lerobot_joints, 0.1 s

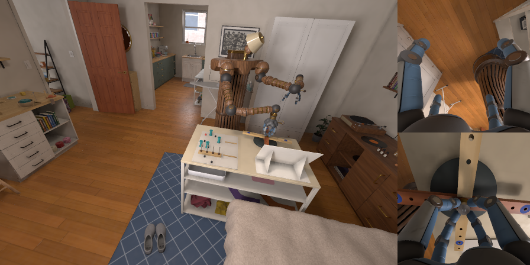R joints 24 61 -80 96 62 -101 146, 634 -4 911, 1 0 -100, 18 -98 0, 29, tips 0 -25 179, 25 0 179, -1 24 179, -24 -1 179. L joints 6 87 85 126 -91 -95 30, 250 666 1079, 0 0 -100, 95 -31 0, 195, tips 0 110 179, 110 0 179, 0 -110 179, -110 0 179. Torso joints 354. Base. Camera 1700 -1247 1790, -78 34 -53, 37 93 6
{"right_j1.pos": 24.2, "right_j2.pos": 60.7, "right_j3.pos": -80.4, "right_j4.pos": 95.7, "right_j5.pos": 61.9, "right_j6.pos": -101.4, "right_j7.pos": 146.0, "right_grip.pos": 15, "right_thumb_x.pos": 0.0, "right_thumb_y.pos": -24.6, "right_thumb_z.pos": 179.0, "right_index_x.pos": 24.8, "right_index_y.pos": 0.4, "right_index_z.pos": 179.2, "right_middle_x.pos": -0.5, "right_middle_y.pos": 24.4, "right_middle_z.pos": 179.0, "right_ring_x.pos": -24.3, "right_ring_y.pos": -1.0, "right_ring_z.pos": 178.8, "left_j1.pos": 6.5, "left_j2.pos": 86.8, "left_j3.pos": 84.9, "left_j4.pos": 125.8, "left_j5.pos": -91.1, "left_j6.pos": -95.3, "left_j7.pos": 29.8, "left_grip.pos": 100, "left_thumb_x.pos": 0.0, "left_thumb_y.pos": 109.7, "left_thumb_z.pos": 178.8, "left_index_x.pos": 109.8, "left_index_y.pos": 0.0, "left_index_z.pos": 178.8, "left_middle_x.pos": 0.0, "left_middle_y.pos": -109.8, "left_middle_z.pos": 178.8, "left_ring_x.pos": -109.8, "left_ring_y.pos": 0.0, "left_ring_z.pos": 178.8, "t1.pos": 353.9, "forward.pos": 0.0, "left.pos": 0.0, "turn_left.pos": 0.0}

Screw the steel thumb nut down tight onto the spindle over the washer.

{"right_j1.pos": 24.2, "right_j2.pos": 62.4, "right_j3.pos": -82.2, "right_j4.pos": 95.2, "right_j5.pos": 63.7, "right_j6.pos": -100.0, "right_j7.pos": 131.6, "right_grip.pos": 17, "right_thumb_x.pos": 0.0, "right_thumb_y.pos": -26.8, "right_thumb_z.pos": 178.5, "right_index_x.pos": 27.0, "right_index_y.pos": 0.3, "right_index_z.pos": 178.7, "right_middle_x.pos": -0.5, "right_middle_y.pos": 27.4, "right_middle_z.pos": 178.5, "right_ring_x.pos": -27.8, "right_ring_y.pos": -1.0, "right_ring_z.pos": 178.3, "left_j1.pos": 6.5, "left_j2.pos": 86.8, "left_j3.pos": 84.9, "left_j4.pos": 125.8, "left_j5.pos": -91.1, "left_j6.pos": -95.3, "left_j7.pos": 29.8, "left_grip.pos": 100, "left_thumb_x.pos": 0.0, "left_thumb_y.pos": 109.7, "left_thumb_z.pos": 178.8, "left_index_x.pos": 109.8, "left_index_y.pos": 0.0, "left_index_z.pos": 178.8, "left_middle_x.pos": 0.0, "left_middle_y.pos": -109.8, "left_middle_z.pos": 178.8, "left_ring_x.pos": -109.8, "left_ring_y.pos": 0.0, "left_ring_z.pos": 178.8, "t1.pos": 354.1, "forward.pos": 0.0, "left.pos": 0.0, "turn_left.pos": 0.0}
